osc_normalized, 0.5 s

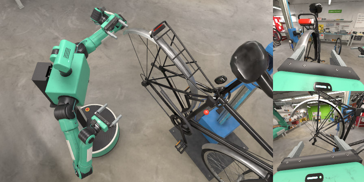R 398 -271 1370, 61 79 -7, 79 -60 10, 110. L 418 190 1554, 80 -59 -6, -60 -79 -17, 93. Camera 605 -787 2567, -5 48 -87, 100 6 -3

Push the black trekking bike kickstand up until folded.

[-0.001, 0.006, 0.002, 0.000, 0.000, 0.000, -1.00, 0.162, 0.619, -0.062, -0.252, 0.113, 0.098, -0.09]
